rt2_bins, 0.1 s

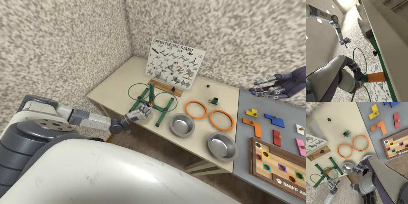R 560 -224 1186, -32 88 -34, 12 -32 -94, 32, tips 15 23 124, 24 70 126, 7 70 125, -10 40 66, -21 39 60. L 446 216 948, 100 -4 0, 4 93 -36, 26, tips 15 -24 124, 23 -66 125, 6 -64 125, -10 -40 60, -21 -39 54. Base. Head 24 54. Camera 117 31 1494, 54 24 -81, 41 -91 0

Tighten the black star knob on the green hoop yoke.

0 128 128 128 128 128 128 170 128 128 128 128 128 128 128 128 128 128 128 128 128 128 128 128 128 128 164 126 126 226 128 128 128 128 128 128 128 128 128 128 127 127 128 128 128 128 128 128 128 128
